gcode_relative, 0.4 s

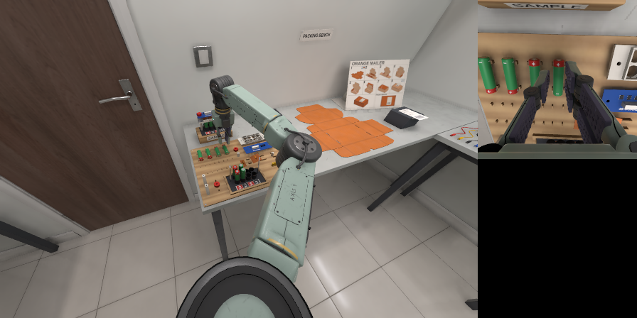R 836 123 59, 4 5 -100, 44 -90 -2, 22. Base. Head 4 44. Camera 238 7 517, 72 5 -70, 7 -100 0

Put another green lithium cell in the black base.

G91 G1 X6.3 Y3.5 Z-2.9 A-2.1 B1.8 C-1.1 S21.5
